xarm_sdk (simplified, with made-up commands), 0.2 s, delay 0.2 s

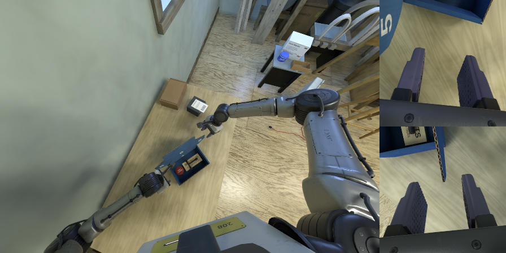R 423 -174 229, -17 40 -90, 94 33 -3, 43. L 231 122 215, 6 -15 -99, -91 -42 1, 40. Base. Camera 214 -14 945, 35 -9 -93, -25 -97 0
right.set_servo_cartesian([423.1, -173.9, 229.3, -177.8, -26.0, 108.3])
right.set_gripper_position(388)
left.set_servo_cartesian([231.0, 121.6, 214.9, 179.2, -9.3, -65.1])
left.set_gripper_position(366)
base.move(0.0, 0.0, 0.0)

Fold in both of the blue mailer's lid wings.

right.set_servo_cartesian([423.4, -174.0, 229.4, -177.8, -25.9, 108.3])
left.set_servo_cartesian([286.4, 164.3, 232.4, 177.8, -15.4, -61.2])
left.set_gripper_position(414)
